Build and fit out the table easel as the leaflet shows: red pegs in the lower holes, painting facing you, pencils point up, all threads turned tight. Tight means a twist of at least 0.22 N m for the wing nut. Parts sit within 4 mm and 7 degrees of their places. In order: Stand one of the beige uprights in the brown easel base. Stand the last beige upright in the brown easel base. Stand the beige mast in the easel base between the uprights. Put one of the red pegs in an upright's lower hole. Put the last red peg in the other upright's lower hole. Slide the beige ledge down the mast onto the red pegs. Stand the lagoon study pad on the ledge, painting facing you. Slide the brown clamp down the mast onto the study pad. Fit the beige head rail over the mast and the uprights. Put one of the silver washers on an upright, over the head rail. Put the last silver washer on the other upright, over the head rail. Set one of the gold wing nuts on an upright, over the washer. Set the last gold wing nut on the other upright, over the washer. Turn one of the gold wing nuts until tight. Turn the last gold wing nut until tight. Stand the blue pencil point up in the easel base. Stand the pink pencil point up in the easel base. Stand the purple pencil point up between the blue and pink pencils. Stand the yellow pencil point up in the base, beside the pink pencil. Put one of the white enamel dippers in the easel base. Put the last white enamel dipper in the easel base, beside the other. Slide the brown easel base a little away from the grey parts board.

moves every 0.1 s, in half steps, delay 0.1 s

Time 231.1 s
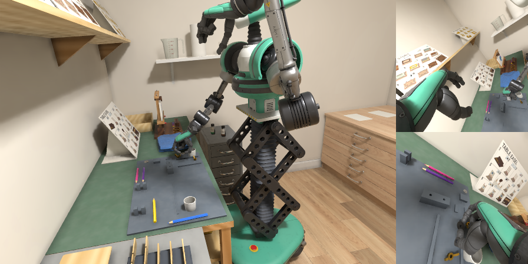C520 R471624519496600502402496519009t518529607i518563609m506545564r490542558l478541552e519579597 L511495440463587534563550441056t515489624i523417626m506418626r490460566l479461559e567544405

R479454536498508501500e488486527
R474444552500508500500
R463430575500506500500
R457422589499506498500
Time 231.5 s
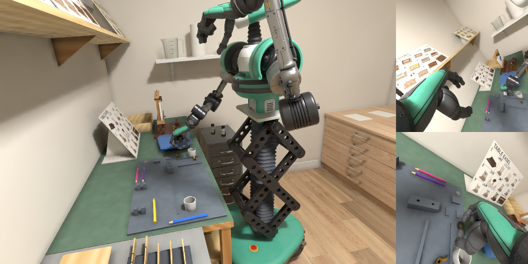C520 R467615527496600502403495524009t518530607i518563609m506545564r490542558l478541552e517576604 L511495440463587534563550441056t515489624i523417626m506418626r490460566l479461559e567544405

R454418599499508498500
R454420602500508500500e491454569
R452422603502510499500e494448569
R453424605502510499500e499448566
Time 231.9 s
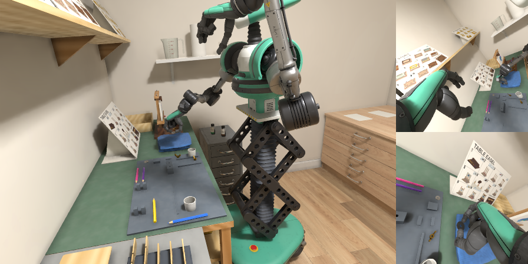C520 R457599547496600501404496529009t518530607i518563609m506545564r490542558l478541552e515567619 L511495440463587534563550441056t515489624i523417626m506418626r490460566l479461559e567544405

R454426606500512500500e505448561
R458430608500514500500
R458428611500514500500
R459432613500516500500
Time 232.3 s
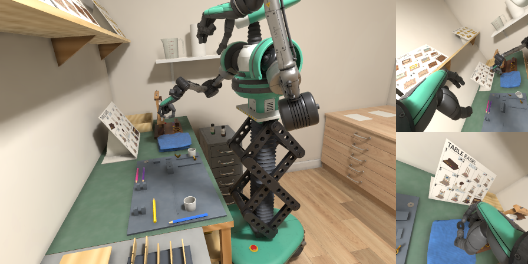C520 R448584568497600501407497537009t518530607i518563609m506545564r490542558l478541552e517557631 L511495440463587534563550441056t515489624i523417626m506418626r490460566l479461559e567544405

R458434614500518500500
R460436614500520500500
R462436616502522499500e510446537
R463440617500522500500e511450532
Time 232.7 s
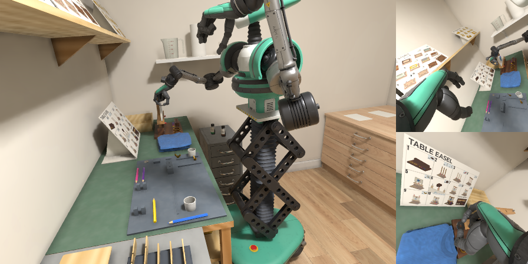C520 R439571591497600501413497549009t518530607i518563609m506545564r490542558l478541552e520546639 L511495440463587534563550441056t515489624i523417626m506418626r490460566l479461559e567544405

R462442620500524500500e509456526
R464446622500526500500e505466516
R466448625501530502500
R467452627501532502500
